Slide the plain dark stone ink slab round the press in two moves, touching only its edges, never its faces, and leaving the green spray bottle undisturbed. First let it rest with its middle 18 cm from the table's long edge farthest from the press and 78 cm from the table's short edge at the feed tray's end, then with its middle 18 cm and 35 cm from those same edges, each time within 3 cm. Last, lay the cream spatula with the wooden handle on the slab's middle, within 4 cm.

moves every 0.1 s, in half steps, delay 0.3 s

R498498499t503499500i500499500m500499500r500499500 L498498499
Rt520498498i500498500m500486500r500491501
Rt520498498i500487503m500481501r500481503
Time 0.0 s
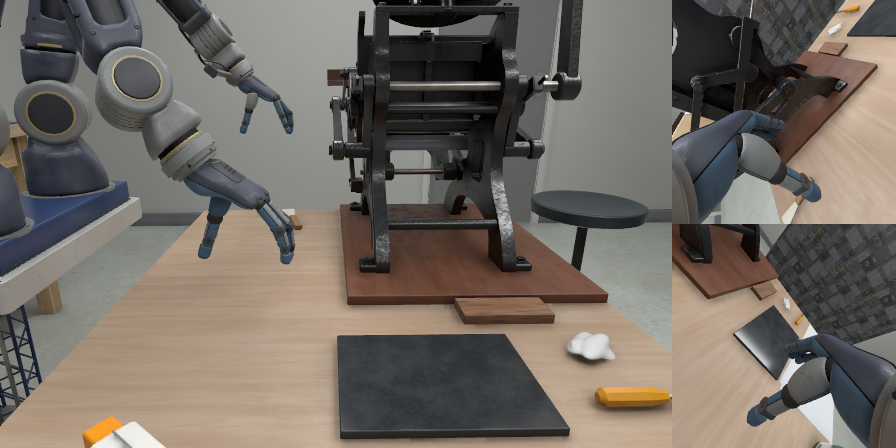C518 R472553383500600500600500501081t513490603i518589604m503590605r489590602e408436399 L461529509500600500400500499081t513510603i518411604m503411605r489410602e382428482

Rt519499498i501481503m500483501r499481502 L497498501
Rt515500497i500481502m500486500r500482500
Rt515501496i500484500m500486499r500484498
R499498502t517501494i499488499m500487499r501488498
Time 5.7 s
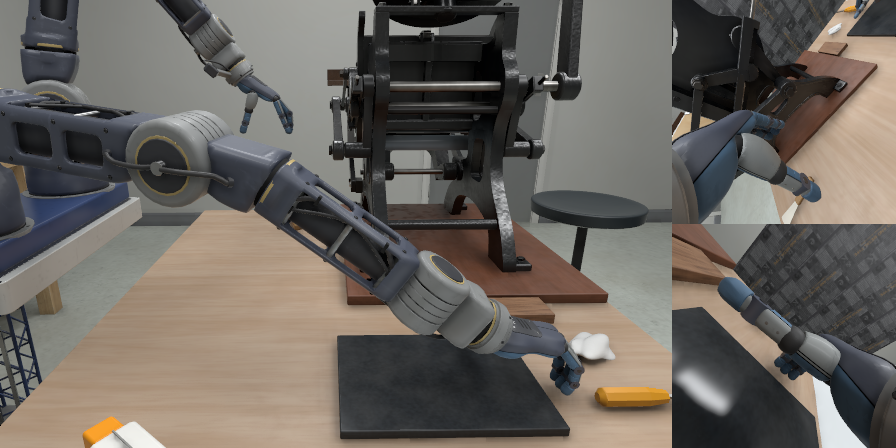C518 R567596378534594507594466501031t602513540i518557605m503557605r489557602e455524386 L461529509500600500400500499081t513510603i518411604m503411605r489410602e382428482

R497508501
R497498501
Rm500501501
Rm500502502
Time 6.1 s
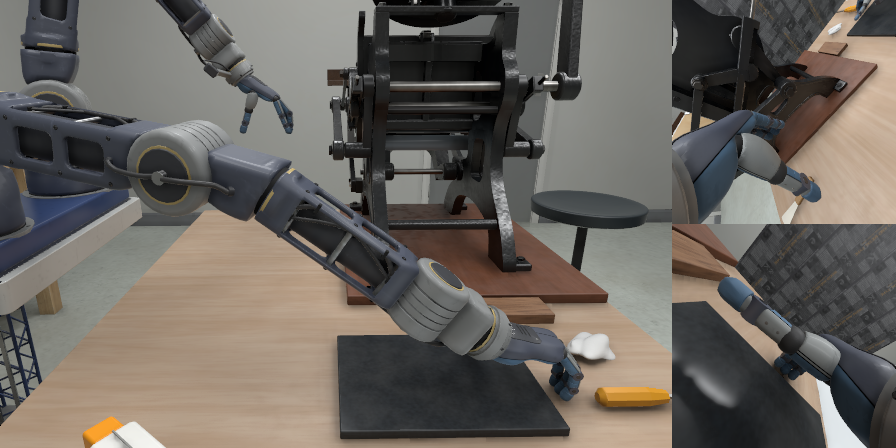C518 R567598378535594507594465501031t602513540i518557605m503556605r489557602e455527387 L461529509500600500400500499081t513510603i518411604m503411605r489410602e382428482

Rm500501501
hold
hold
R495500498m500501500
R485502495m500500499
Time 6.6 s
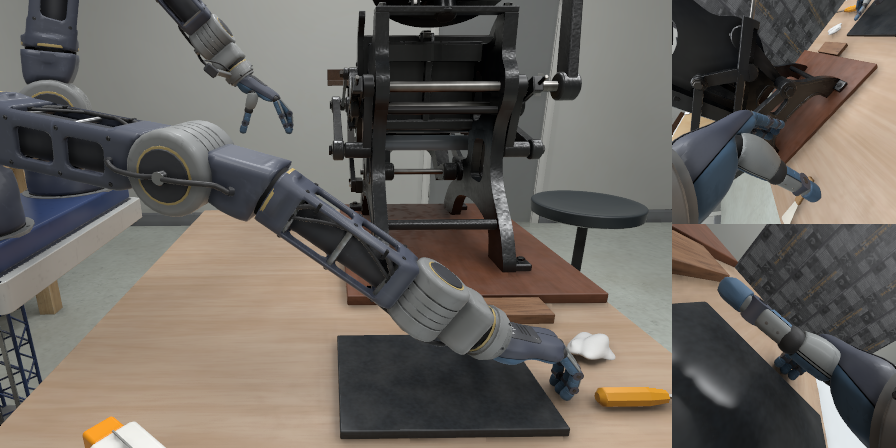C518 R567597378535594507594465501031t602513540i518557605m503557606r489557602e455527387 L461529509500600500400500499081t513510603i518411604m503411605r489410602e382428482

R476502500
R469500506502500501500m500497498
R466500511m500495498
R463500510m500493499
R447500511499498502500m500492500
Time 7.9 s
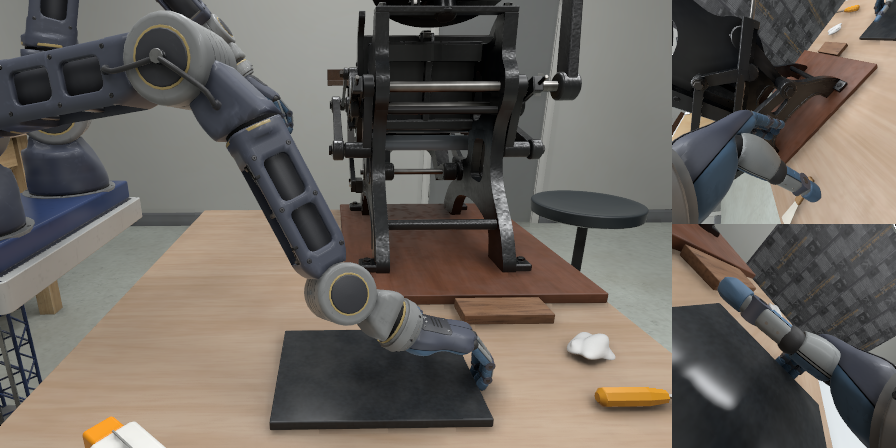C518 R539597382535593507594465501030t602513540i518556605m504556607r490556602e455497395 L461529509500600500400500499081t513510603i518411604m503411605r489410602e382428482

R397504520r500495498e495480540
R397504520e495482522
R397504520e495486515
R395504519e499498537
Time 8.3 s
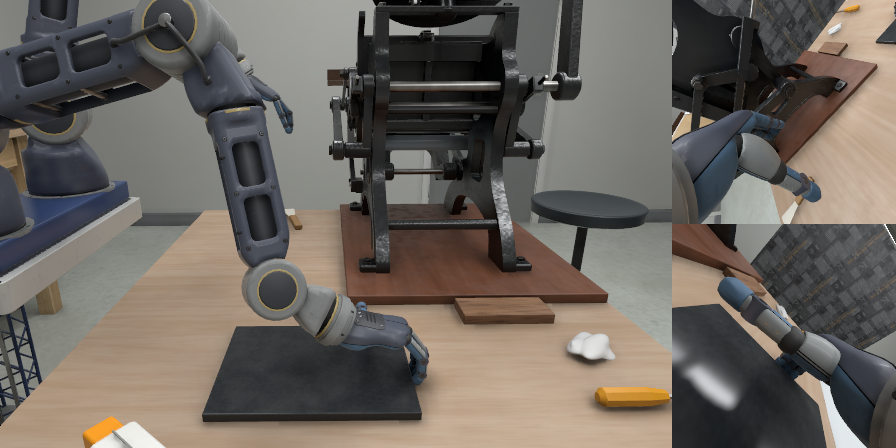C518 R519597386535593507594465500030t602513540i518556605m504555607r490556602e454490405 L461529509500600500400500499081t513510603i518411604m503411605r489410602e382428482

R395504519e501506542
R397504520e501506527
R401504520e502508510
R409502518
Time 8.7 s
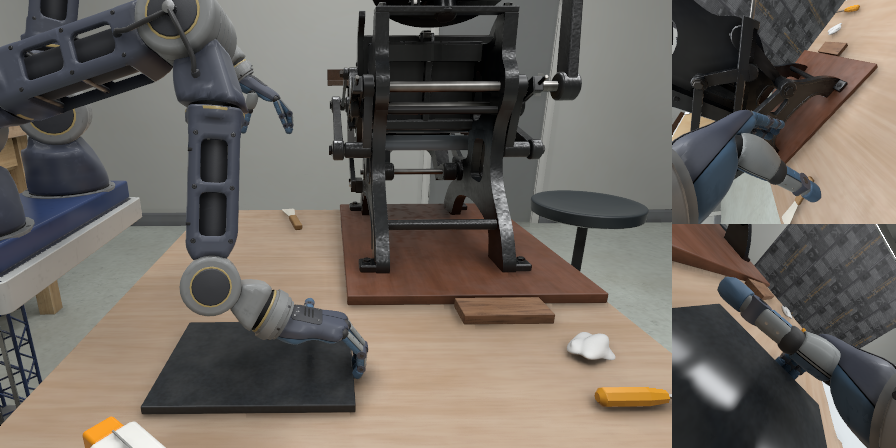C518 R499597389535593507594465500030t602513540i518556605m503556607r490557602e453487410 L461529509500600500400500499081t513510603i518411604m503411605r489410602e382428482

R421502515
R438502512
R454502510
R482498507502500505500
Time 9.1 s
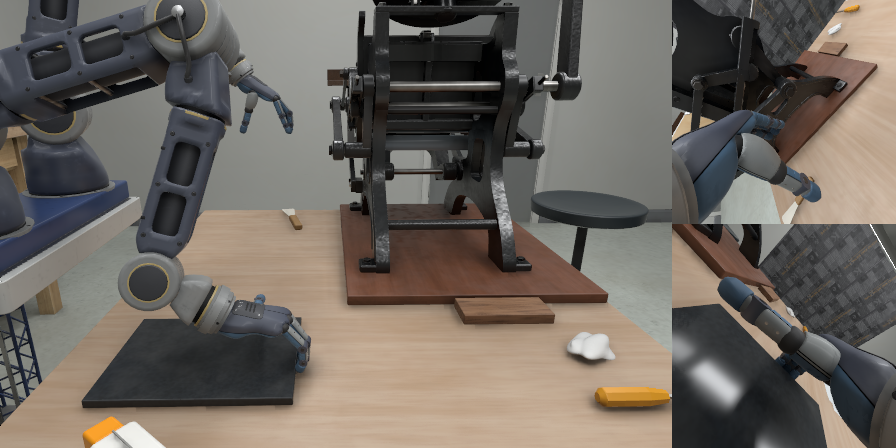C518 R481597392535594506594465501030t602513540i518556605m503556606r490557602e453488414 L461529509500600500400500499081t513510603i518411604m503411605r489410602e382428482

R506492505502500510500
R515482505502500516500m500495499e482458520
R516470503502500521500i500497499m500494498r501497499e475446537
R514464502501500522500
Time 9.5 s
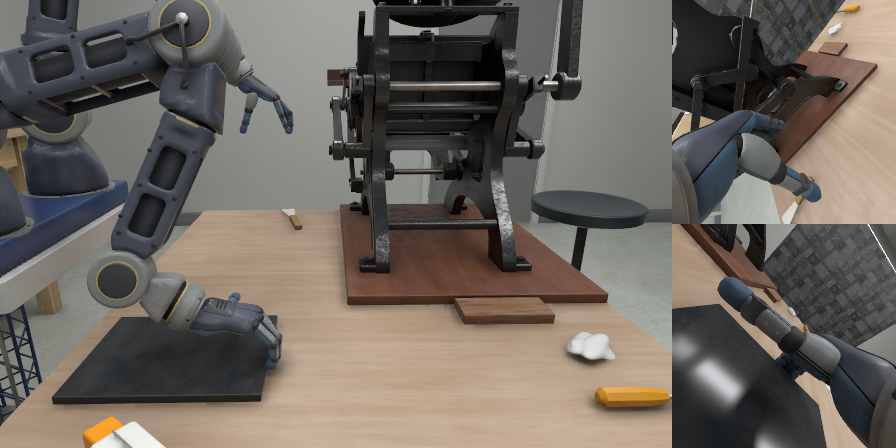C518 R473597394534594506594466501029t602513540i518555605m504555606r490556602e454490415 L461529509500600500400500499081t513510603i518411604m503411605r489410602e382428482

R513462501500500524500
R509466500500500520500
R505474498499500513500
R503486499499500506500
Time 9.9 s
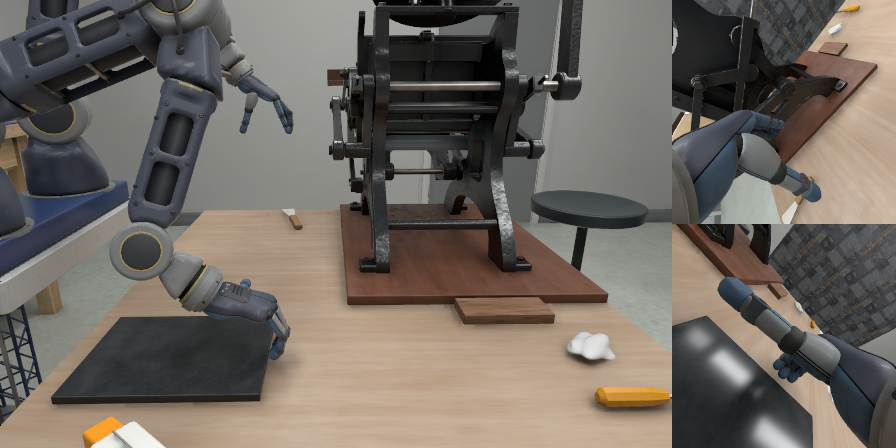C518 R475593394520598507598480500023t602513540i518551604m504547604r491551600e449479420 L461529509500600500400500499081t513510603i518411604m503411605r489410602e382428482

hold
hold
hold
R497498501
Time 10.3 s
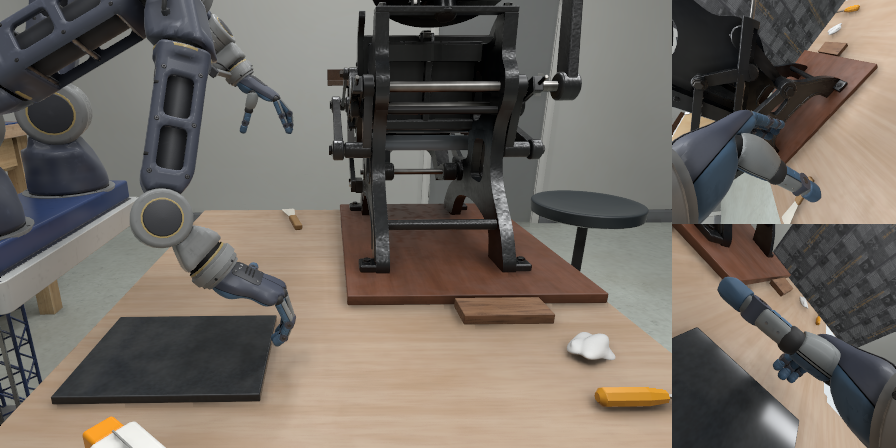C518 R477587394510599507600490501023t602513540i518550604m504546604r491551600e444470420 L461529509500600500400500499081t513510603i518411604m503411605r489410602e382428482

hold
Re494498499 Le495508498
L498496499
Re487498499 Le487516494
Re485498500 Le485520493
Re481500498 Le484524493
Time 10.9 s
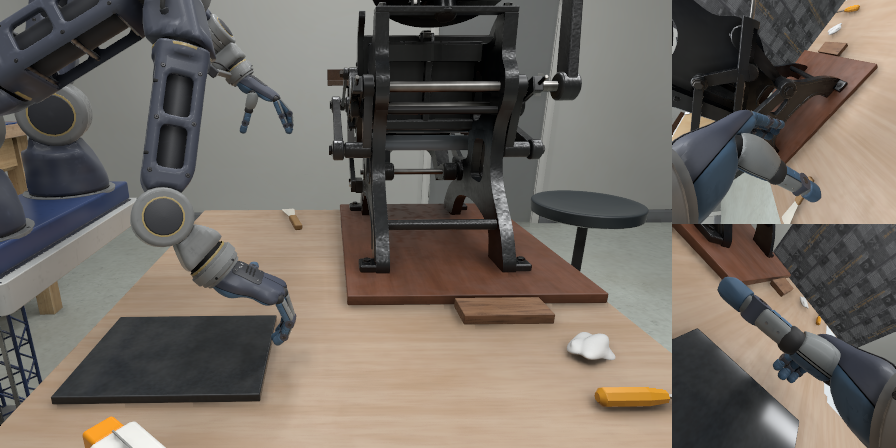C518 R477587394510599507600490500023t602513540i518550604m504546604r491551600e443470420 L461529509500600500400500499081t513510603i518411604m503411605r489410602e382428482

Re479498497 Le484524493
R498496499e477498497 Le482528492
R498496499e473500497 Le479530493
Re471500496 Le479534493
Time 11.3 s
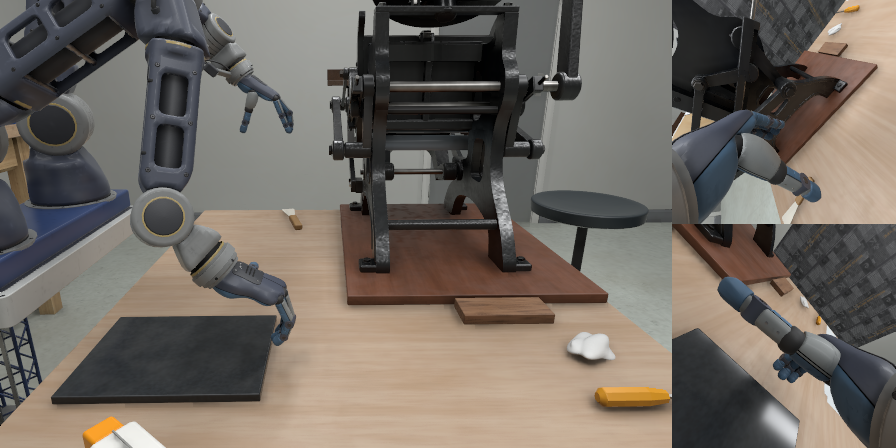C518 R477587394510599507600490500023t602513540i518550604m504546604r491551600e441470420 L461529509500600500400500499081t513510603i518411604m503411605r489410602e379432481

Re468502494 Le479536493
Re466502493 Le479540493
Re463504494 Le480540491
Re461504494 Le482542492
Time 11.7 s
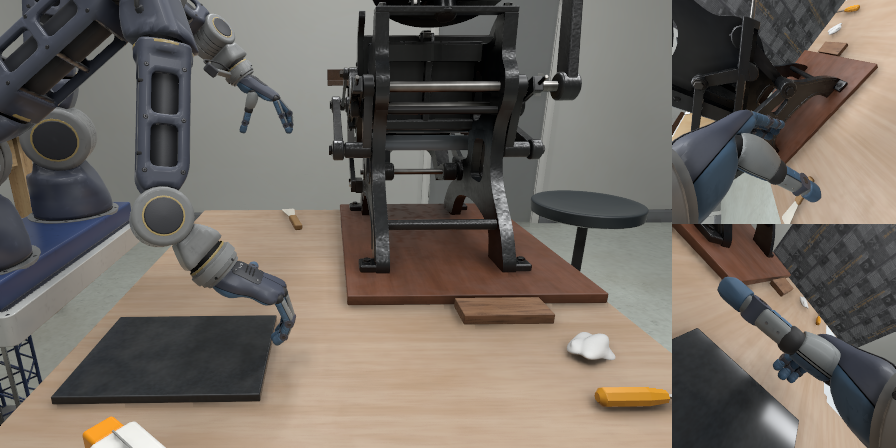C518 R477587394510599507600490500023t602513540i518550604m504546604r491551600e435470419 L461529509500600500400500499081t513510603i518411604m503411605r489410602e374439479

Re460506491 Le482542492
Re458508490 Le483542494
Re458508490 Le485542495
Re458510490 Le487542494
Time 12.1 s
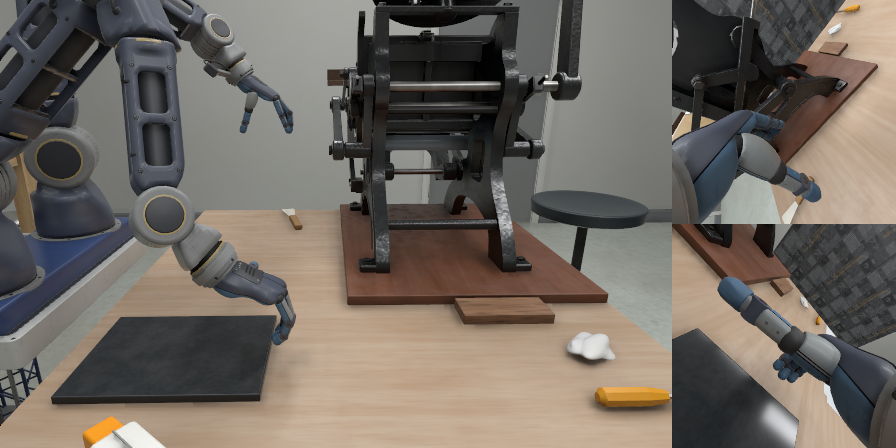C518 R477587394510599507600490500023t602513540i518550604m504546604r491551600e428471418 L461529509500600500400500499081t513510603i518411604m503411605r489410602e370447477

Re457512488 Le487542494
Re457514488 Le489542495
Re457516488 Le491542496
Re457518488 Le493542497
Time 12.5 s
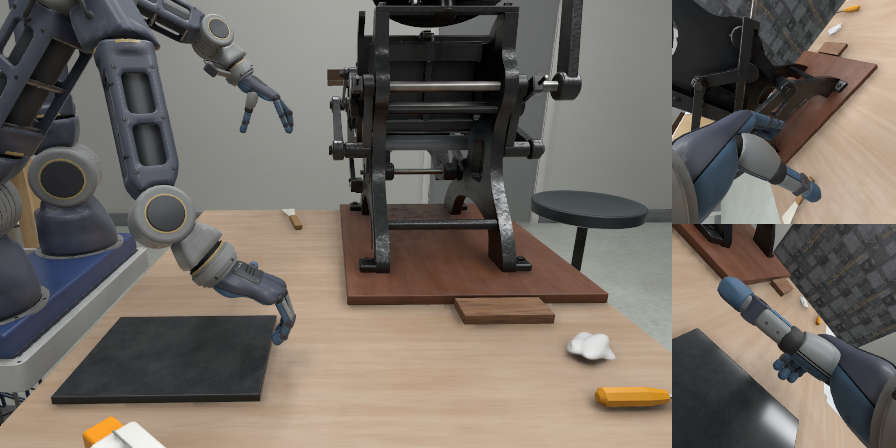C518 R476587394510599507600490501023t602513540i518550604m504546604r491551600e419473416 L461529509500600500400500499081t513510603i518411604m503411605r489410602e367456476

Re458518486 Le493542497
Re458520486 Le495542496
Re458522486 Le495542496
R498500499e460524487 Le496542498
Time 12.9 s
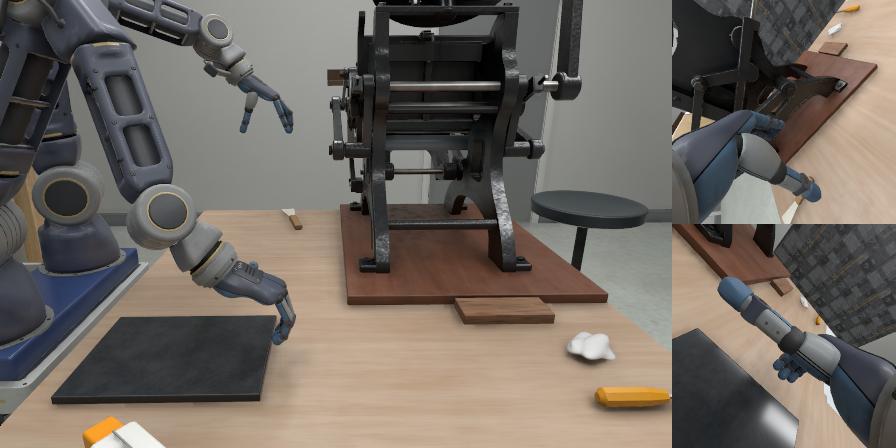C518 R477587394510599507600490501023t602513540i518550604m504546604r491551600e410476413 L461529509500600500400500499081t513510603i518411604m503411605r489410602e364465475

Re466522489 Le498536499
Re473520492 L497500501e498530499
Re479516493 L497500501e500522500
Re485512495 Le500518500
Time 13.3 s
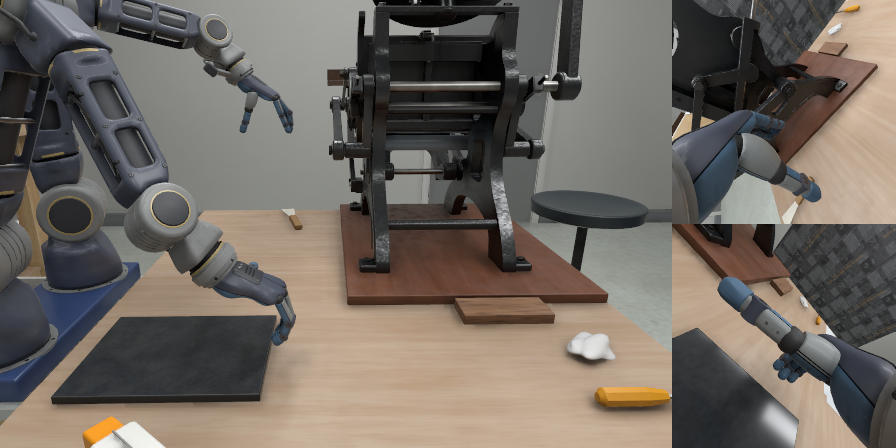C518 R476587394510599507600490501023t602513540i518550604m504546604r491551600e400480410 L461529509500600500400500499081t513510603i518411604m503411605r489410602e363474474

R499500502
Re492508499 Le500510500
hold
R498500499
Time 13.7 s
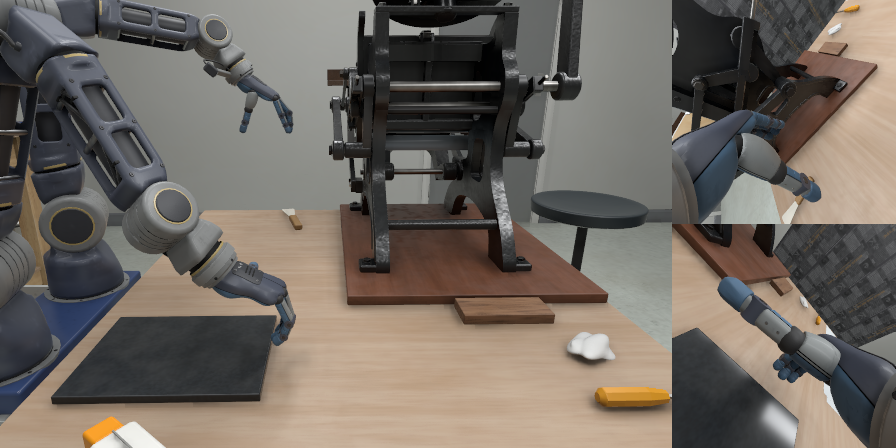C518 R477587394510599507600490500023t602513540i518550604m504546604r491551600e395484408 L461529509500600500400500499081t513510603i518411604m503411605r489410602e363479474

hold
hold
hold
R498498499
Re492506499 Le500508500
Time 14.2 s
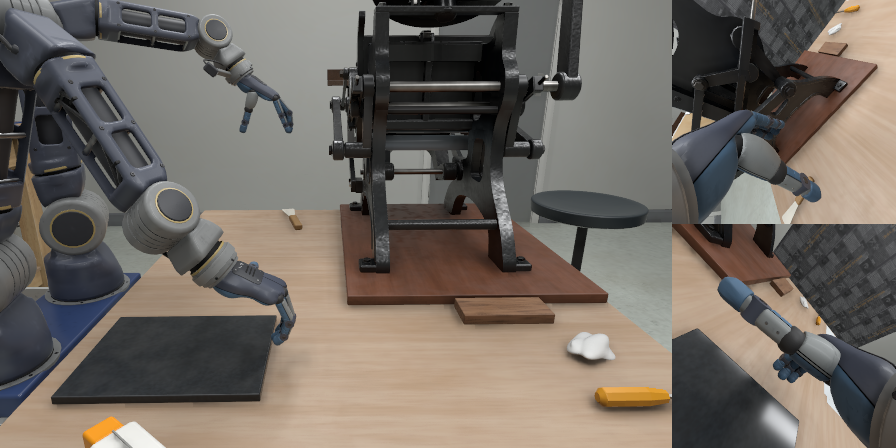C518 R477587394510599507600490501023t602513540i518550604m504546604r491551600e394485408 L461529509500600500400500499081t513510603i518411604m503411605r489410602e363481474

Re486510496 Le500516500
Re482516496 Le500520500
Re477518497 L498496499e500524500
R499496502e474522495 Le502528501
Re471526496 Le502534501
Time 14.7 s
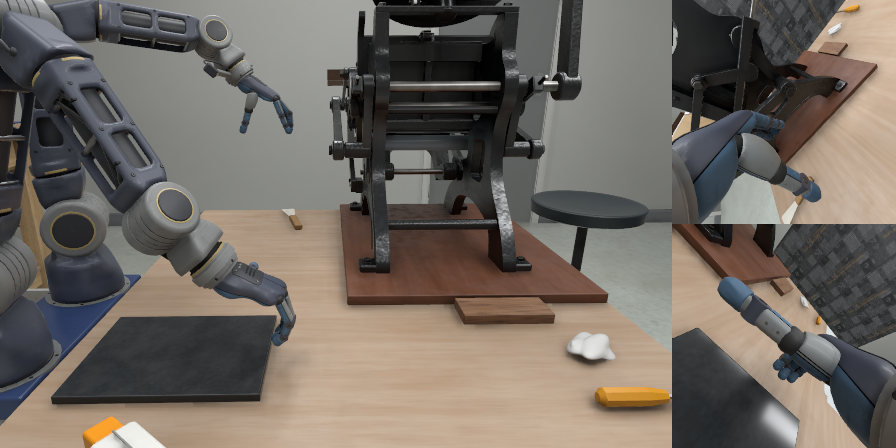C518 R477588394510599507600490501023t602513540i518550604m504546604r491551600e393486408 L461529509500600500400500499081t513510603i518411604m503411605r489410602e363482474

R498496499e470530498 Le504536502
Re470534498 L497496501e504540502
Re471536496 Le505542502
Re471538496 Le508542501
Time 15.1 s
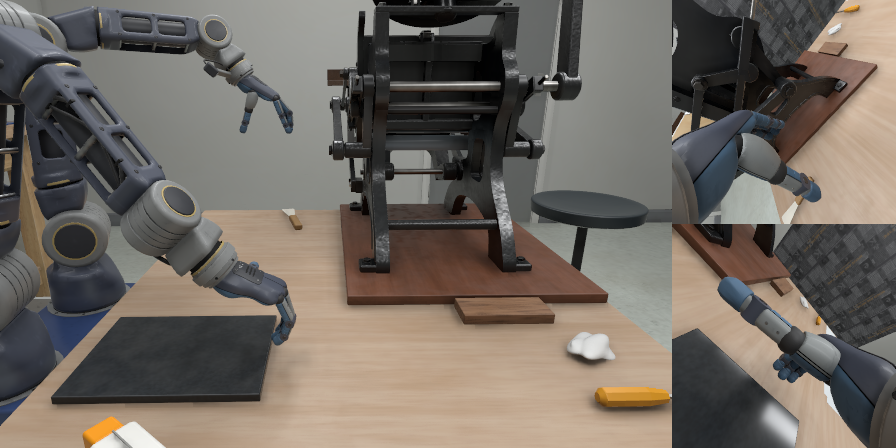C518 R477587394510599507600490501023t602513540i518550604m504546604r491551600e388490407 L461529509500600500400500499081t513510603i518411604m503411605r489410602e363488474

Re473538497 Le508542501
Re474538495 Le507542503
Re476538494 Le509542504
Re476538494 L498500499e511542505
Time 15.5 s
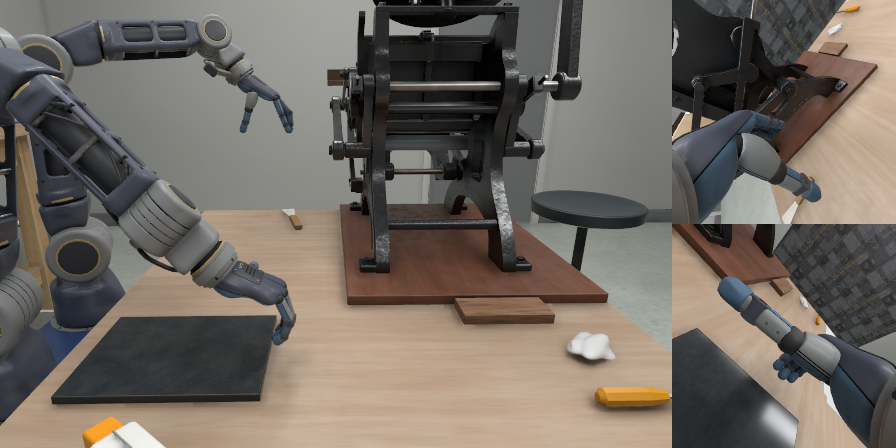C518 R477587394510599507599490501023t602513540i518550604m504546604r491551600e382498406 L461529509500600500400500499081t513510603i518411604m503411605r489410602e365497475

R498500499e478540495 Le513542506
Re482536496 Le511538505
Re486530496 Le511532505
Re490524498 Le509524504
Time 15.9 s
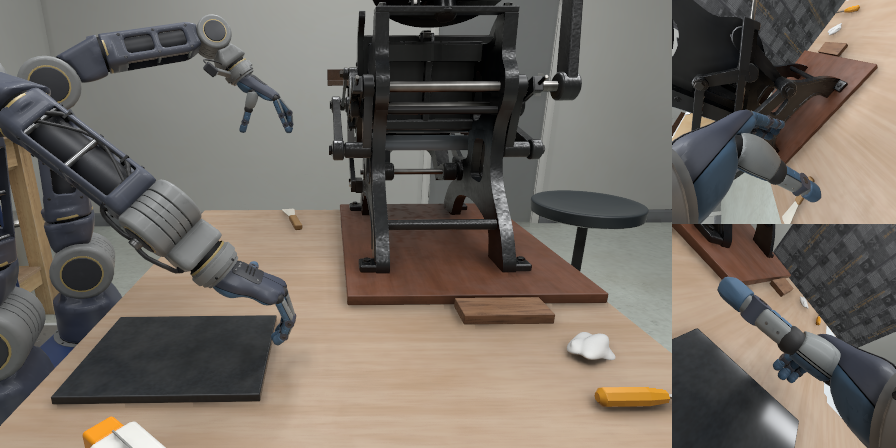C518 R477587394510599507599490501023t602513540i518550604m504546604r491551600e376506405 L461529509500600500400500499081t513510603i518411604m503411605r489410602e367506476

Re492518499 Le507520503
R498500499 L497500501
Re498508499 Le502508501
hold
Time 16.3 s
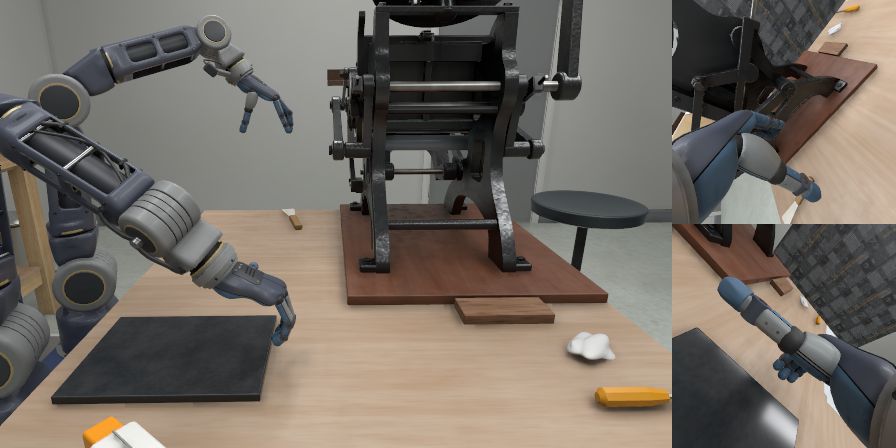C518 R477587394510599507599490501023t602513540i518550604m504546604r491551600e373513404 L461529509500600500400500499081t513510603i518411604m503411605r489410602e369513477

L498500499
hold
hold
R488500492499500502500t497496511i500513502m500511502r499513502
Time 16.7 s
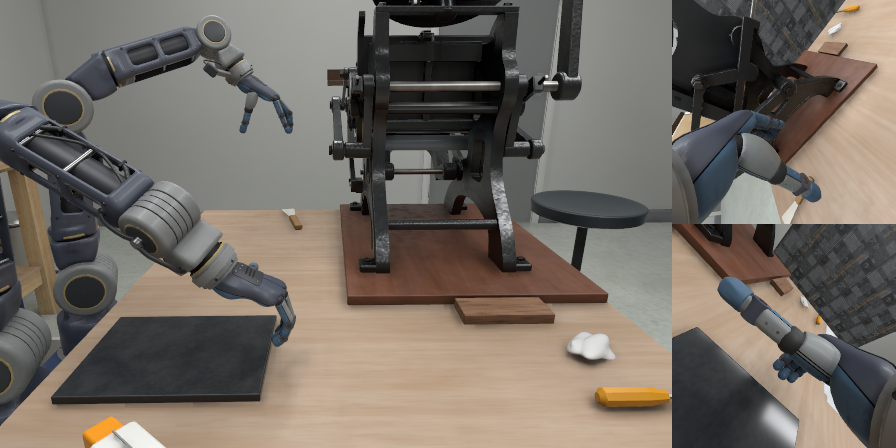C518 R477588394510599507600490501023t602513540i518550604m504546604r491551600e372515404 L461529509500600500400500499081t513510603i518411604m503411605r489410602e370515477

R476500480499502502500t482487534i500537501m500538502r499532503
R460502467501502503500t460480550m500538502r499531503
R447504457501502503500t435481549r500523500
R437504445500502504500t429489532i500509498m500514498r500513498
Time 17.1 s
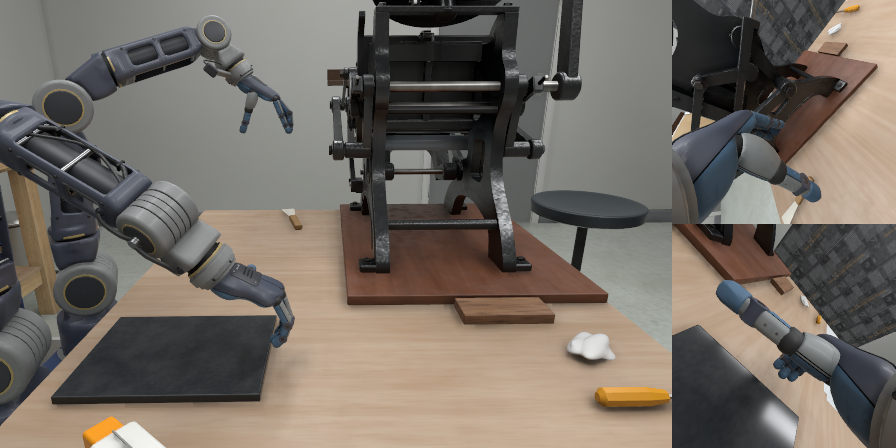C518 R475588393509599507600491501031t601510546i518557605m504552605r490557602e372515404 L461529509500600500400500499081t513510603i518411604m503411605r489410602e370515477

R428504440498502504500
R426504436498502504500
R427504437500504504500
R432504441500504504500t495500500
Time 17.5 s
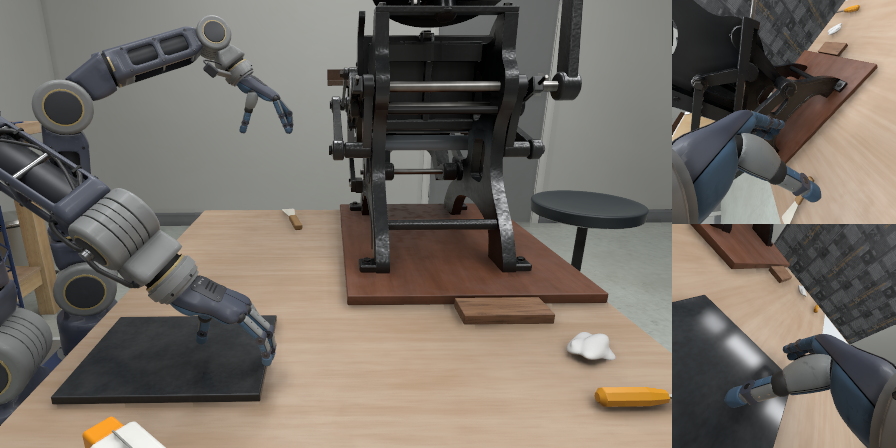C518 R466588385507599507600493499081t542489600i518587605m503586606r490586603e364515402 L461529509500600500400500499081t513510603i518411604m503411605r489410602e370515477

R441504450500502504500t496500500
R455504463
R469502475498502504500
R484500486
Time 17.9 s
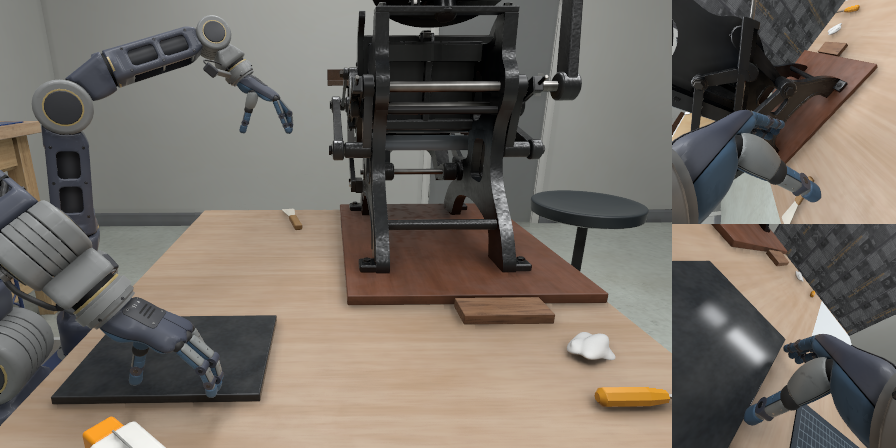C518 R449590370505600506600496497081t515489603i518589604m503590605r490589602e354516400 L461529509500600500400500499081t513510603i518411604m503411605r489410602e370515477

R494498495
hold
hold
R499506502 L500512511t500495501i500505501m500506500r500506500
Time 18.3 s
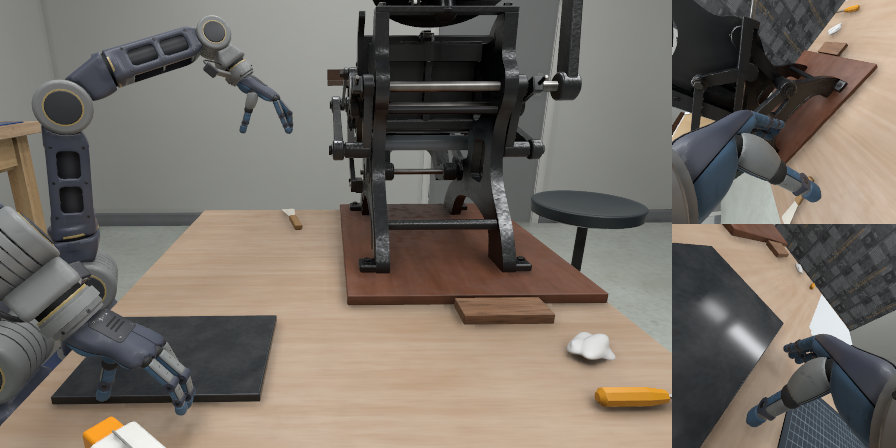C518 R444590365503600506600498496081t513489603i518589604m503590605r490589602e351516400 L461529509500600500400500499081t513510603i518411604m503411605r489410602e370515477

R497514501501498498500 L503526523500498500500t500489501i500512501m500512500r500512500
R495520502 L508546541500496500500t500488501i500513501m500512500r500512500
R495522502 L511562553500494500500t500490500m500507500r500506500
R495520502 L513574563500494500500t500488501i500505501r500505500
R496516505 L516578568500494500500t500497500i500503500m500504500r500505500
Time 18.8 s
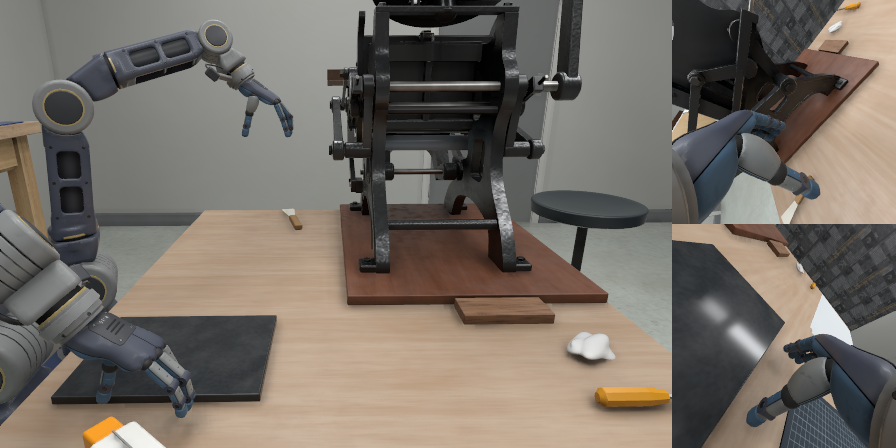C518 R443592365503600506600497496081t513489603i518589604m503590605r490589602e351516399 L461532511500600500400500498077t513506604i518417606m503416605r489416602e370515477

R497510512 L515582570500494500500t500487500i500507500m500505500
R498502523 L515582570501494498500t502473495i500515498m500509499
R499500537 L515582570501494498500t500496500i500501500m500502500
R498500549 L515580570500494500500t500511500i500495500m500499500
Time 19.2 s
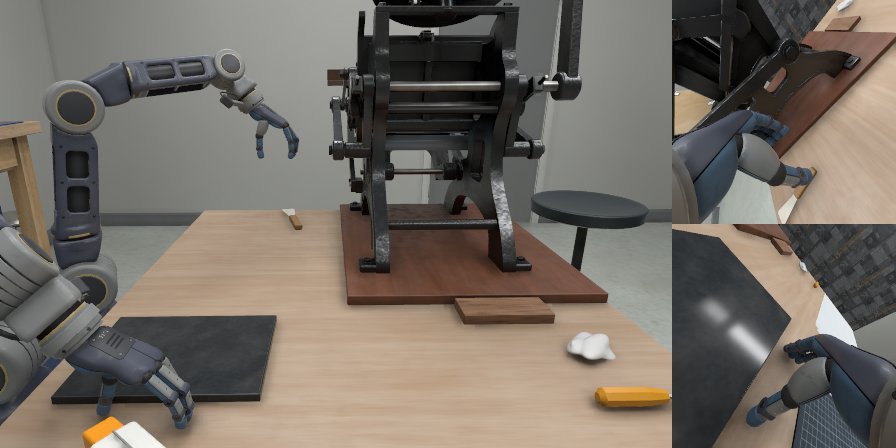C518 R443596366503600506600497497081t513489603i518589604m503590605r490589602e351516398 L464547524499600500400499494055t513493605i518426606m503423605r490424602e374515480

R498500567 L516582568500494500500t499518501i500491500
R499500590t507500501i503500500 L514580567501492498500
R499498600t508500501 L512578562
R500500603t510500501i504500500 L511570553500496500500
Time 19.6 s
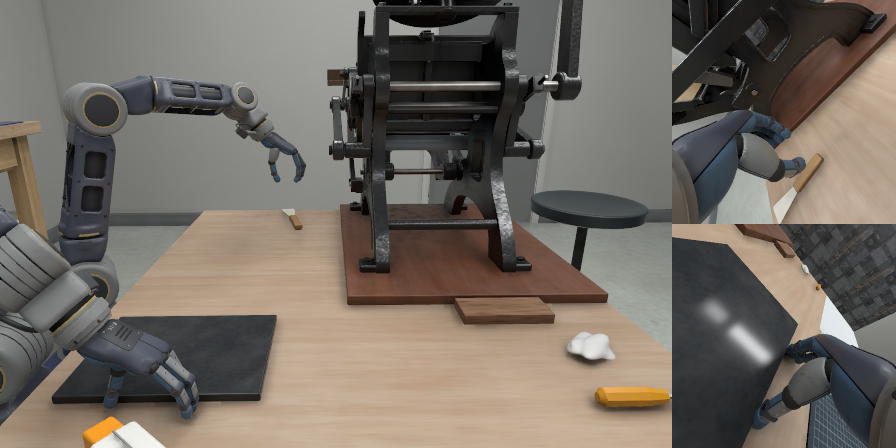C518 R443596372504600505600497496081t507489603i514589604m503590605r490589602e348517400 L468565539500600499401500490041t513483605i518431606m503429605r490427602e382516486

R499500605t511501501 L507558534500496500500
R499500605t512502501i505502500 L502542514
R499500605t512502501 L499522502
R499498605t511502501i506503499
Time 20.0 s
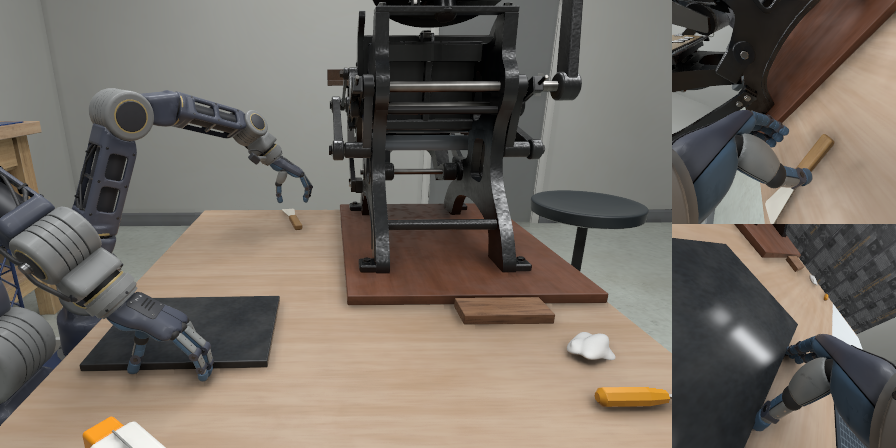C518 R443596391503600505600497496081t507488602i514588604m503590605r490589602e343518405 L471581552500600499401500486054t513494604i518427605m503427605r490427602e390520493

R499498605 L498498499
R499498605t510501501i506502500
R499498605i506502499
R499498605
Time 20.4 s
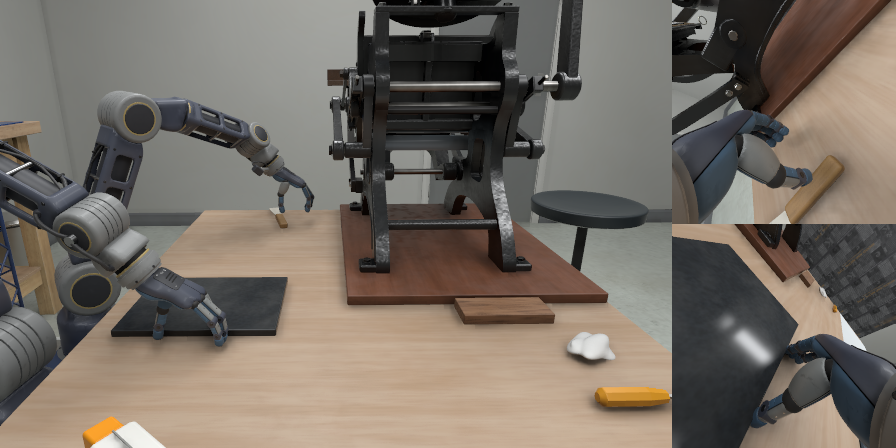C518 R443597412503600505600497497081t511490603i515589604m503590605r490589602e341519412 L471587554500600500401500484054t513494604i518427605m503427605r490427602e392521495

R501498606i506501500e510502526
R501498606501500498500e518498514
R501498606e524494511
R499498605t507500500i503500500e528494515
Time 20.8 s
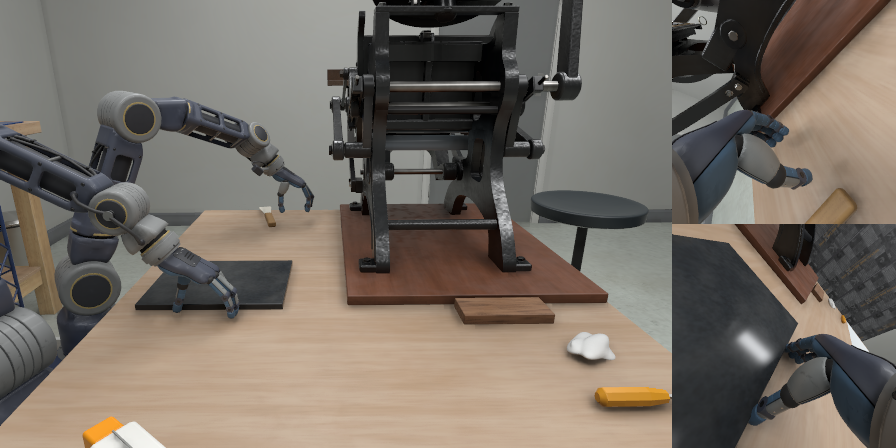C518 R443597432503600505600497496081t514490604i518589604m503590605r490589602e341520421 L471587554500600500401500484054t513494604i518427605m503427605r490427602e392521495

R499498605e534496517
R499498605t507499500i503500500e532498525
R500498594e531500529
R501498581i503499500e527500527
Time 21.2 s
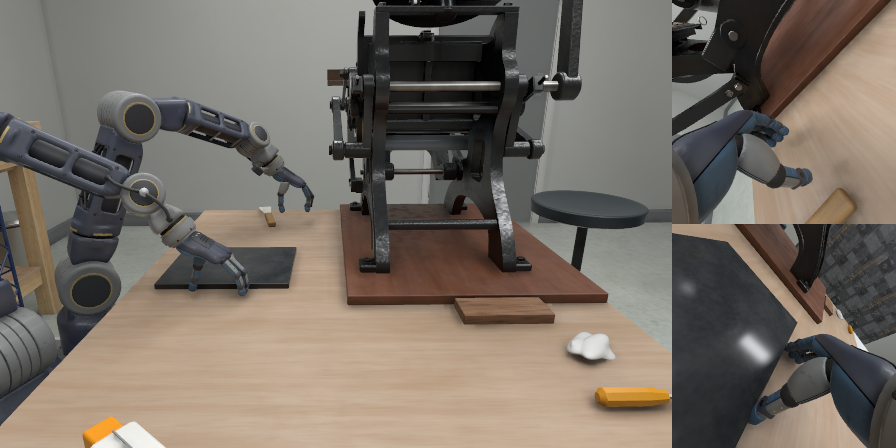C518 R443597453503600505600497496081t513490604i519590604m503590605r490589602e345519424 L471587554500600500401500484054t513494604i518427605m503427605r490427602e392521495

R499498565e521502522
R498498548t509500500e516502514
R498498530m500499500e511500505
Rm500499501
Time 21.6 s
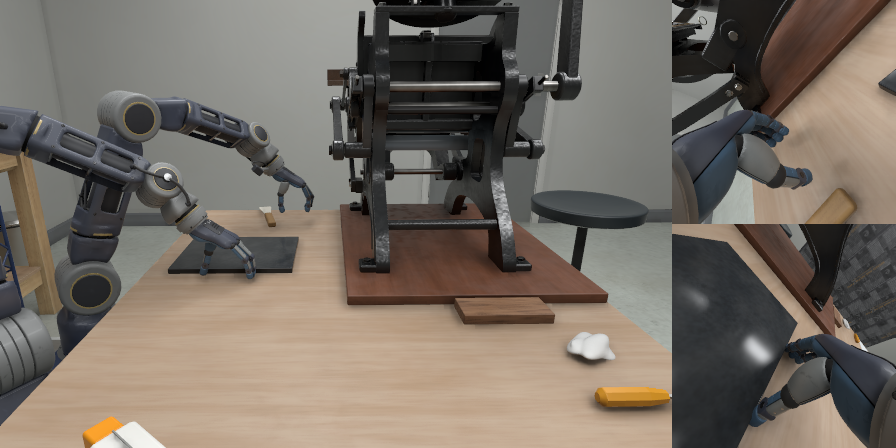C518 R444597471503600505600497496081t512489603i518589604m503590605r490589602e352519429 L471587554500600500401500484054t513494604i518427605m503427605r490427602e392521495

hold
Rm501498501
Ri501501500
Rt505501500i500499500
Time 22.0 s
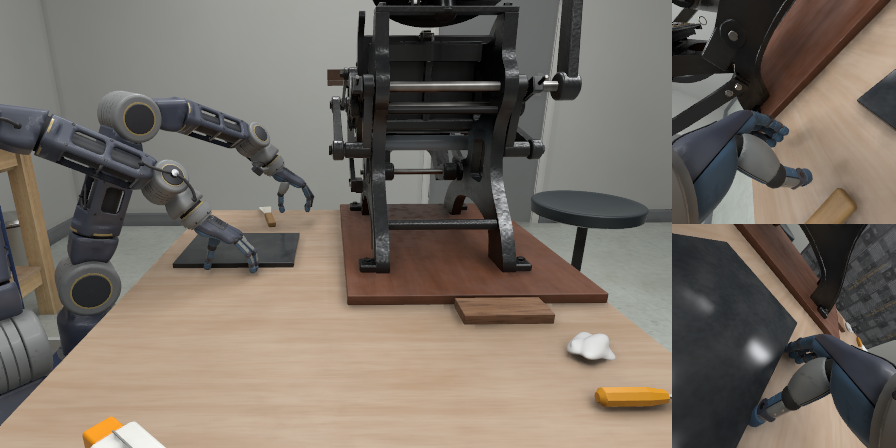C518 R444597477503600505600497496081t514489603i519589604m503590605r490589602e354519431 L471587554500600500401500484054t513494604i518427605m503427605r490427602e392521495

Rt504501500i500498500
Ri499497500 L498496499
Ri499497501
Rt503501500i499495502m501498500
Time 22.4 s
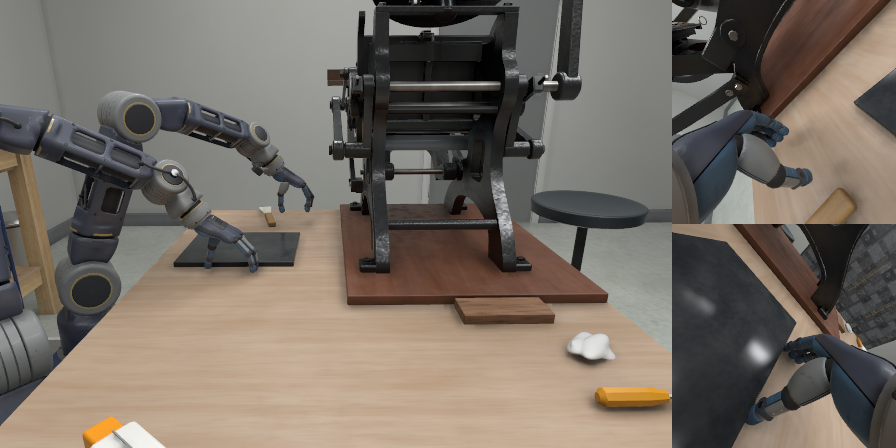C518 R444597477504600505600497497081t516489603i520588604m503590605r490589602e354519431 L471587554500600500401500484054t513494604i518427605m503427605r490427602e392521495

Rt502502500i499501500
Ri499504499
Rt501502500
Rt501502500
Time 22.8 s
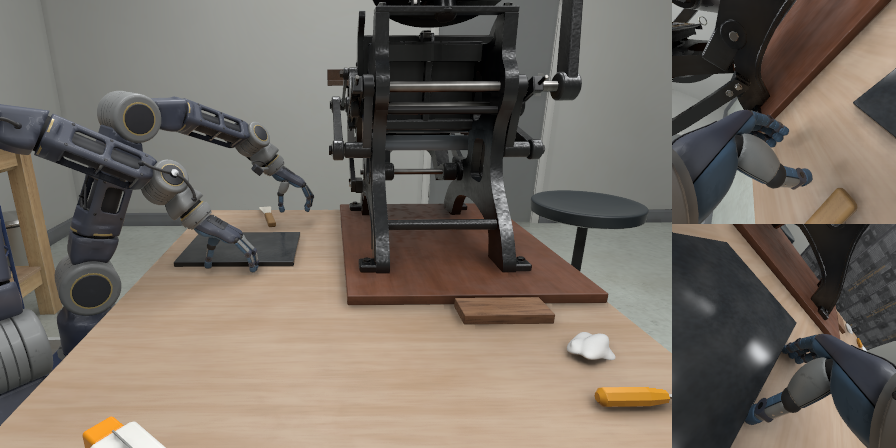C518 R444597477504600505600496497081t517489603i519584605m504590605r490589602e354519431 L471587554500600500401500484054t513494604i518427605m503427605r490427602e392521495

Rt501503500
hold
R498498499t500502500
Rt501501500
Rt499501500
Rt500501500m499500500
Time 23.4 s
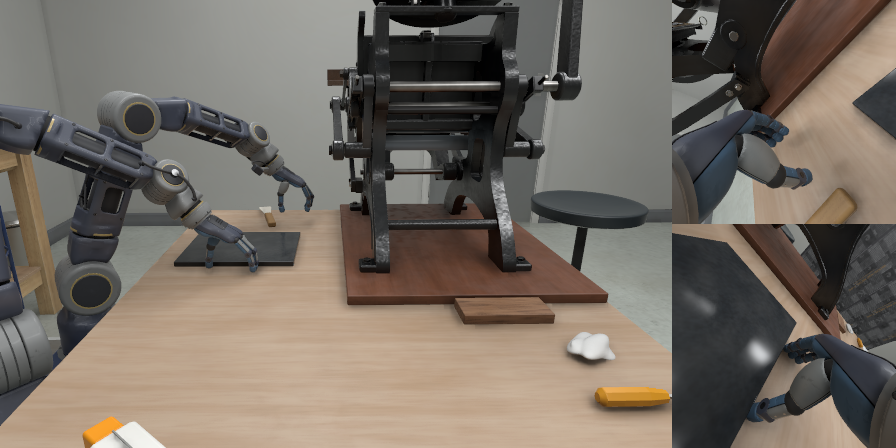C518 R444597477503600506600497497081t516492603i518589604m504589605r490589602e354519431 L471587554500600500401500484054t513494604i518427605m503427605r490427602e392521495

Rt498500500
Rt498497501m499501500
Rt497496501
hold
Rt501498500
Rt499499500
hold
